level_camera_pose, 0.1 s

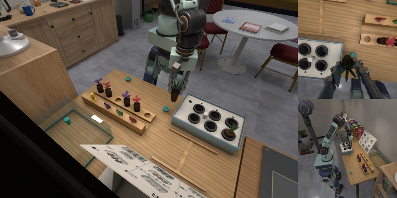R 132 444 482, -1 100 0, -98 -1 18, 34. Camera 644, 2 73 69, 100 -3 0
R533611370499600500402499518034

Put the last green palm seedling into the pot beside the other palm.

R546611366500600500403500525027
